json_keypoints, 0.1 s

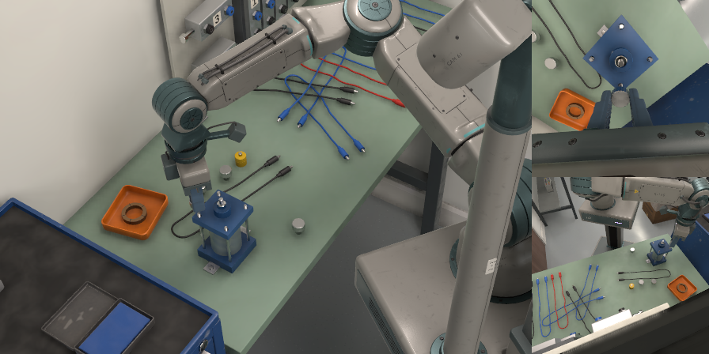R 348 446 162, -1 -1 -100, -100 6 1, 23. Base. Camera -677 629 1336, 65 -20 -74, -34 -94 -5
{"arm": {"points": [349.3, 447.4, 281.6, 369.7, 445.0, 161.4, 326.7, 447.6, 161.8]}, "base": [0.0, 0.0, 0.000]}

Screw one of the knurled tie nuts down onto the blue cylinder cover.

{"arm": {"points": [348.5, 446.9, 279.4, 358.2, 446.0, 159.4, 338.2, 446.9, 159.4]}}
